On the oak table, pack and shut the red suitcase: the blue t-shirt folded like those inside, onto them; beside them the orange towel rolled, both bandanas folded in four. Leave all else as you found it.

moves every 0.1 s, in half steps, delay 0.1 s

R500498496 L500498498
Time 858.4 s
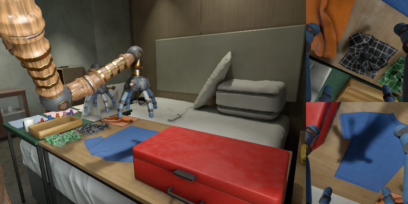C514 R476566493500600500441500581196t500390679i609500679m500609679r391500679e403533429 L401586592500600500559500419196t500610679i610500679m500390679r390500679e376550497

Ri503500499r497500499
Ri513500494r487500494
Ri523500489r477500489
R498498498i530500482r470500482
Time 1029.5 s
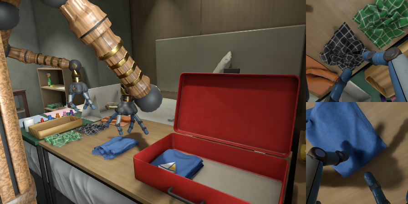C514 R453608520490598486554517582055t500463679i646500657m500537679r354500657e489538430 L373579570501600500439500420040t500530679i646500658m500470678r354500657e275479545

R502538500
R502528498
R500520496
hold
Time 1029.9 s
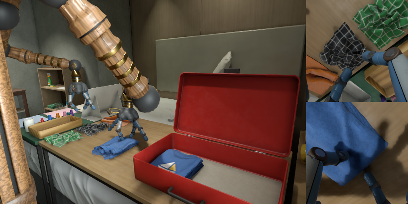C514 R454616521489598486558518579055t500463679i646500657m500537679r354500657e488538430 L373579570501600500439500420040t500530679i646500658m500470678r354500657e275479545

hold
hold
Rt500500499
R500500498
hold
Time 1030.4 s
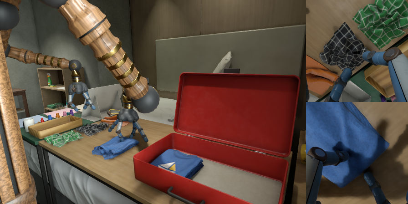C514 R454616521489598486558518580055t500463679i646500657m500537679r354500657e487538430 L373579570501600500439500420040t500530679i646500658m500470678r354500657e275479545

R500500498
hold
R500500496
R500502496t500500501
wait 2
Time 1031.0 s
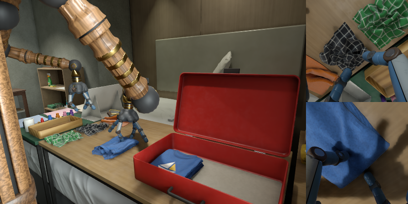C514 R454617521489598486558518580055t500463679i646500657m500537679r354500657e487539429 L373579570501600500439500420040t500530679i646500658m500470678r354500657e275479545

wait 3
R500500498
R500502498
hold
R500500496t500500499
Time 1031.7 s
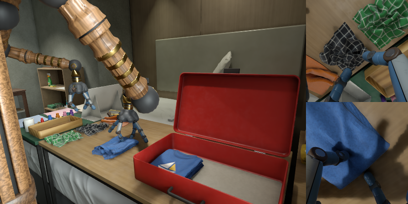C514 R454617521489598486558518580055t500463679i646500657m500537679r354500657e487539430 L373579570501600500439500420040t500530679i646500658m500470678r354500657e275479545

R500500496
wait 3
R500500498
R500502498
Rt500500501
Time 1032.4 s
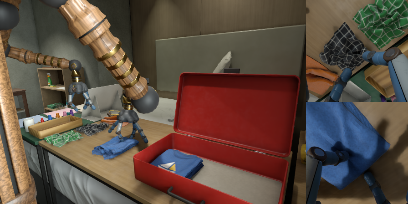C514 R454618521489598486558518580055t500463679i646500657m500537679r354500657e487539430 L373579570501600500439500420040t500530679i646500658m500470678r354500657e275479545

R500500496
hold
R500502496
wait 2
R498502494t500504500m499499501
R496502494t500506500m500496501
R496502492t500506500
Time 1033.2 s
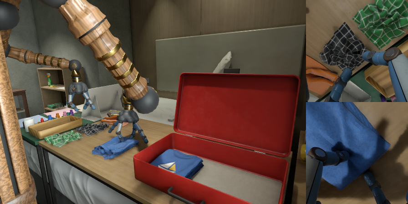C514 R454618521489598487558517580051t500465679i646500657m500536679r354500657e487539429 L373579570501600500439500420040t500530679i646500658m500470678r354500657e276479545

R496502492t500506499m500495500
R496502492t500506499m500495500
R494502494t500505500m500495500
R496502494t500504500m500496500
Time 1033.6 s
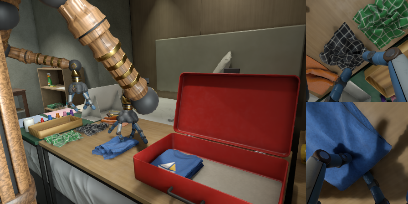C514 R453618520489598486558517580037t500472679i646500657m500529679r354500657e487540428 L373579570501600500439500420040t500530679i646500658m500470678r354500657e276479545

R496502494t500505500m500496500
R496502492t500505500m500496500
R494502492t500505500m500496500
Rt500505500m500496501
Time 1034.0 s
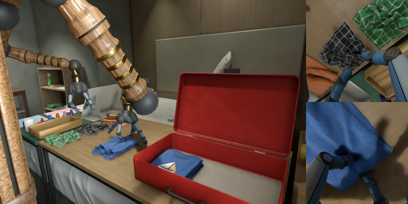C514 R453618519489598486558518580027t500478679i646500657m500524678r354500657e486540428 L373579570501600500439500420040t500530679i646500658m500470678r354500657e276479545

R496502494t500505500m500496501
R496502494t500505500m500495500
R496504494t500506500m500494500
R496504494t500506500m500494500
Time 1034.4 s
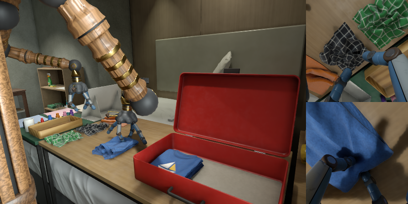C514 R452618518489598486558518580016t500483680i646500657m500519679r354500657e486540427 L373579570501600500439500420040t500530679i646500658m500470678r354500657e276479545

R496504494t500501499m500494500
R498504494m500493499
Rm500493499
Rm500494499
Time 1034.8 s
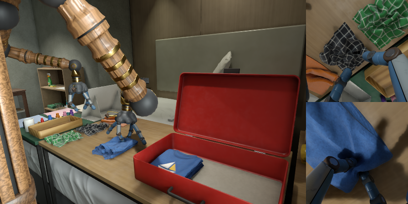C514 R451619518489598486558518580008t500486679i646500657m500513680r354500657e486541427 L373579570501600500439500420040t500530679i646500658m500470678r354500657e276479545

Rm500494499
Rm500492501
hold
Rt500507497i499500501m500491494r501500501
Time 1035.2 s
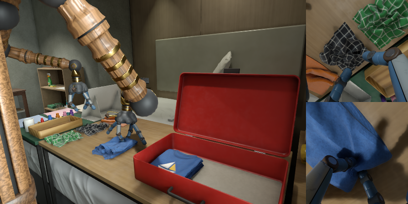C514 R451618518489598486558518580005t500483680i646500657m501507682r354500657e486541427 L373579570501600500439500420040t500530679i646500658m500470678r354500657e276479545

Rt500517491i497500503m499479483r507500506
Rt500525485i494500505m499468472
Rt500525484i492500506m499464471r508500506
Ri492500506r508500506
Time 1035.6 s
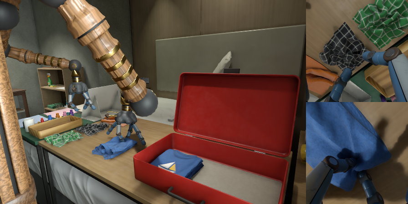C514 R451619518489598486558518580002t500487678i642500661m501508680r360500662e486541427 L373579570501600500439500420040t500530679i646500658m500470678r354500657e276479545

R500502498i492500506r508500506
Ri492500505r508500505
Ri492500505r508500505
R500498498i492500505r508500505
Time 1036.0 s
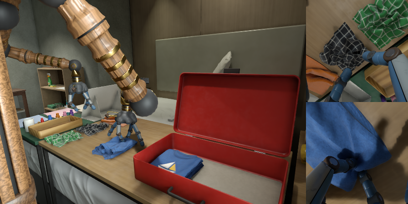C514 R451619518489598486558518580002t500487678i631500668m501508680r370500670e486541427 L373579570501600500439500420040t500530679i646500658m500470678r354500657e276479545

R498494496i493500504r508500505
R498490496502500498500i493500504r508500504
R498484494i493500504
R498478494502500498500i494500503r504500502
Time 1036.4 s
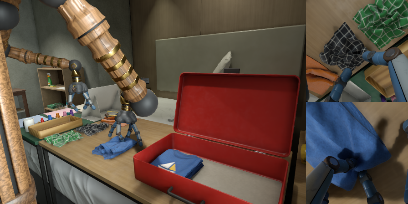C514 R451617518490599487558517580001t500487678i623500673m501508680r380500675e486541426 L373579570501600500439500420040t500530679i646500658m500470678r354500657e275479545

R496476492i494500503r504500501
R494476492502500500500r503500501
R496476494502500498500
R498476494502500498500
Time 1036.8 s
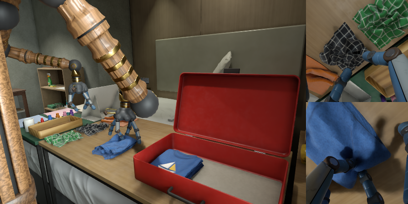C514 R450612516490599488558515580001t500487678i616500676m501508680r384500677e486542424 L373579570501600500439500420040t500530679i646500658m500470678r354500657e275479545

R498476494e510494502
R496476492502500498500
R496476494
R496478494
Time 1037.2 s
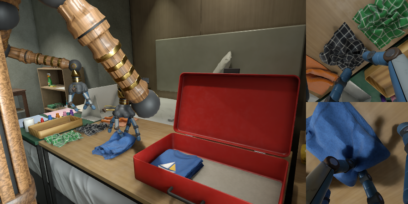C514 R450607516492599490558513580001t500487678i616500677m501508680r384500677e488541423 L373579570501600500439500420040t500530679i646500658m500470678r354500657e275479545

R498480494502500500500
R500486494
R500490496500500498500
hold
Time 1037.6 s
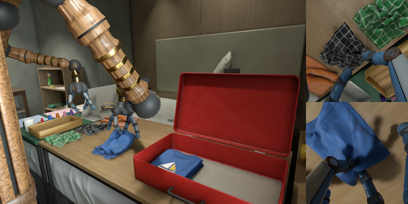C514 R449604515492599491559512580001t500487678i616500677m501508680r384500677e488541423 L373579570501600500439500420040t500530679i646500658m500470678r354500657e275479545

hold
hold
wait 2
R498494494
R496490492502500500500
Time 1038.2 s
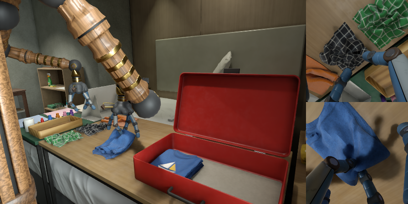C514 R449603515493599491559512580001t500487678i616500677m501508680r384500677e488541423 L373579570501600500439500420040t500530679i646500658m500470678r354500657e275479545

R494484490504500498500
R493480488504500496500
R489474485504500496500
R489468483504500496500
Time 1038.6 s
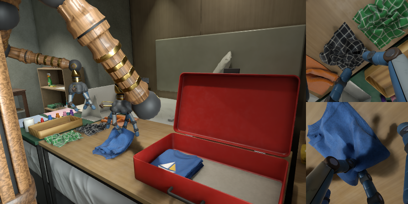C514 R448600513494600493559509580001t500487678i616500677m501508680r384500677e488543420 L373579570501600500439500420040t500530679i646500658m500470678r354500657e275479545

R487464481506500496500e506500494
R485462481506500494500e508496494
R487460481506500494500e518488501
R487460481506500494500e532478505
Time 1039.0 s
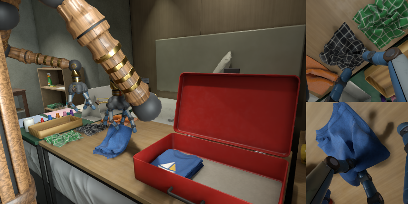C514 R445592510498600498559503581001t500487678i616500677m501508680r384500677e490542418 L373579570501600500439500420040t500530679i646500658m500470678r354500657e276479545

R489462479506500494500e540472510
R489460479506500494500e541468514
R489460481506500496500e539466516
R489460481504500496500e539462520
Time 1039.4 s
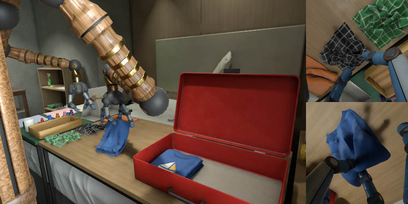C514 R442583506503600504559495580001t500488678i616500677m501508680r384500677e499536420 L373579570501600500439500420040t500530679i646500658m500470678r354500657e276479545

R487460481504500496500e537460522
R485462479506500496500e535460524
R487462479506500496500e535458526
R487460481506500494500e533454530
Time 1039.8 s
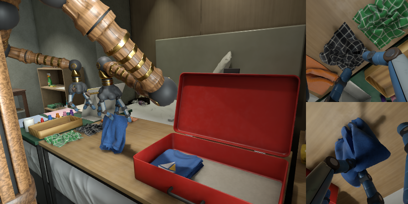C514 R440575503506599509559489580001t500488678i616500677m501508680r384500677e507527424 L373579570501600500439500420040t500530679i646500658m500470678r354500657e275479545

R489458481506500494500e531450531
R491458482506500496500e529448531
R493460482506502496500e529446531
R499458484506502494500e529442531
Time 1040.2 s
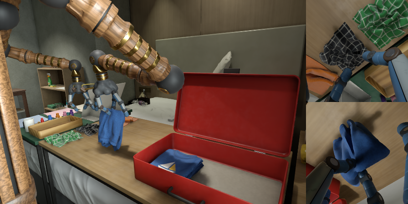C514 R438566499511598514559482579001t500488678i616500677m501509680r384500677e514516431 L373579570501600500439500420040t500530679i646500658m500470678r354500657e275479545

R505458486506500494500e529438529
R507458488504500496500e529436527
R511458488504500496500e531432525
R515458489504500496500e531430521
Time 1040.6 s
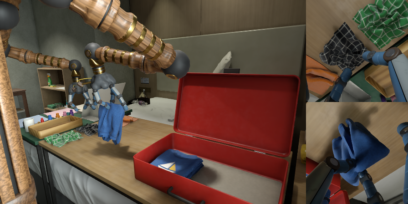C514 R439557497515597519559476577001t500488678i616500677m501509680r384500677e520502437 L373579570501600500439500420040t500530679i646500658m500470678r354500657e276479545

R517460489504502496500e529430517
R519460489504502496500e529424513
R523462489504500496500e532420507
R525464489504500496500e528424503
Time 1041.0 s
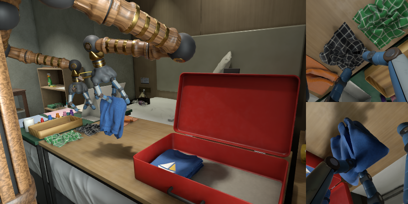C514 R442548496518596522558471576001t500488678i616500677m501509680r384500677e526485440 L373579570501600500439500420040t500530679i646500658m500470678r354500657e275479545

R524468491504502498500e522448493
R522470493504500498500e517470487
R520476493502500496500e512480491
R518480495502500496500
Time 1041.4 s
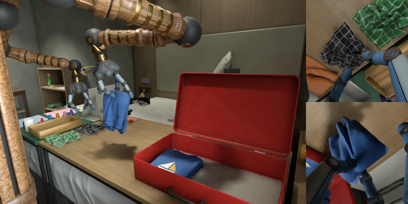C514 R448542494520595526558468575001t500488678i616500677m501509681r384500677e530476438 L373579570501600500439500420040t500530679i646500658m500470678r354500657e275479545

R512486497
R508490496
hold
hold
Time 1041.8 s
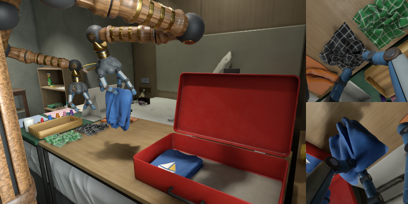C514 R450539494521594526558466575001t500488678i616500677m501509681r384500677e532475436 L373579570501600500439500420040t500530679i646500658m500470678r354500657e275479545

hold
R500498498502500500500
hold
hold
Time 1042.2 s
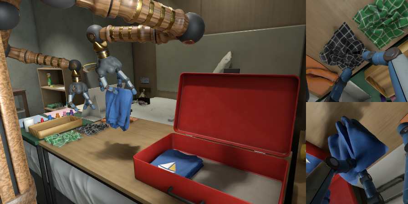C514 R450539494521594527558466574001t500488678i616500677m501509681r384500677e532475436 L373579570501600500439500420040t500530679i646500658m500470678r354500657e275479545

hold
hold
hold
hold
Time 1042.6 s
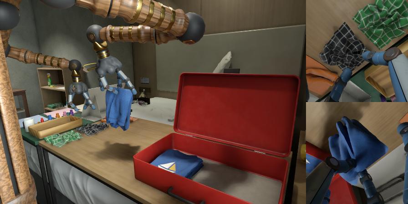C514 R450539494521594527558466574001t500488678i616500677m501509681r384500677e532475436 L373579570501600500439500420040t500530679i646500658m500470678r354500657e275479545

hold
hold
hold
hold
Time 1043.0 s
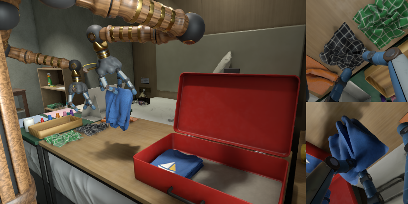C514 R450539494521594527558466574001t500488678i616500677m501509681r384500677e532475436 L373579570501600500439500420040t500530679i646500658m500470678r354500657e275479545

hold
hold
hold
hold
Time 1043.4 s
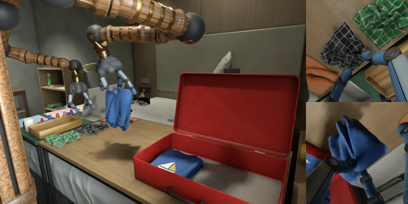C514 R450539494521594527558466574001t500488678i616500677m501509681r384500677e532475436 L373579570501600500439500420040t500530679i646500658m500470678r354500657e275479545

hold
hold
hold
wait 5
R504498494
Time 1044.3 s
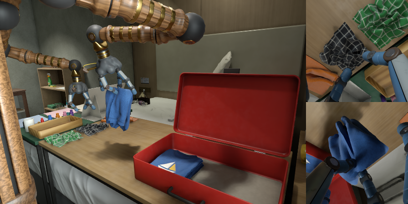C514 R450539494521594527558466574001t500488678i616500677m501509681r384500677e532475436 L373579570501600500439500420040t500530679i646500658m500470678r354500657e275479545

R508496492
R510494490
R514494491500502500500
R521494489
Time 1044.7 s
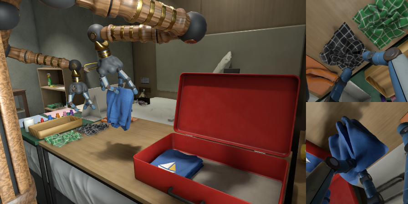C514 R453538493521594527558466574001t500488678i616500677m501509681r384500677e533475434 L373579570501600500439500420040t500530679i646500658m500470678r354500657e275479545

R525492485
R529490483
R533488481e522482461
R537488482502502500500
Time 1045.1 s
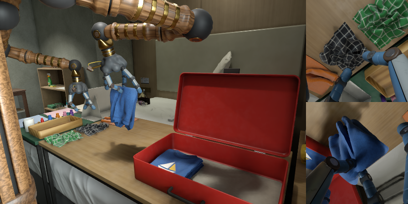C514 R459537490521594527558466574001t500488678i616500677m501509681r384500677e537472426 L373579570501600500439500420040t500530679i646500658m500470678r354500657e275479545

R537488480
R539490480
R541490480
R539492480500502500500e518484449
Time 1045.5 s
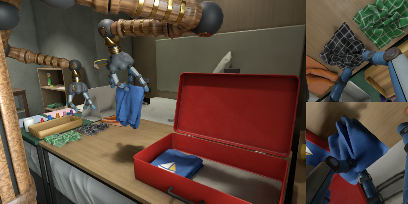C514 R468534487521594527559466573001t500488678i616500677m501509681r384500677e542470414 L373579570501600500439500420040t500530679i646500658m500470678r354500657e275479545

R539494480
R539496480
R539496478
R541496478
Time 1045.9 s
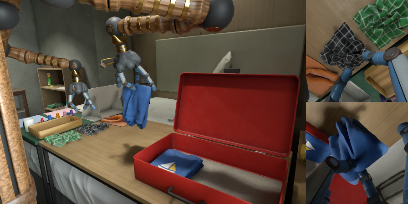C514 R476534483521594527559466573001t500488678i616500677m501509681r384500677e545468402 L373579570501600500439500420040t500530679i646500658m500470678r354500657e275479545

R541498480e511488444
R541500480e509488444
R541500478e507490442
R539498478e505490444
